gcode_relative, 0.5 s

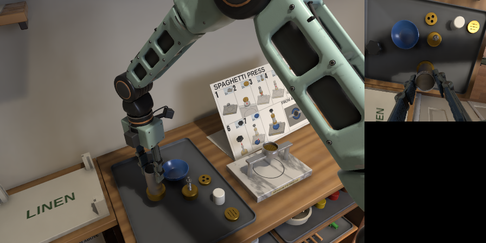R 549 161 153, 1 1 -100, -91 -40 -1, 43. Base. Camera 1 288 679, 76 -33 -55, -46 -88 -10

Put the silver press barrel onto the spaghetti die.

G91 G1 X-12.0 Y-58.3 Z83.5 A-0.5 B-0.1 C1.0 S34.1
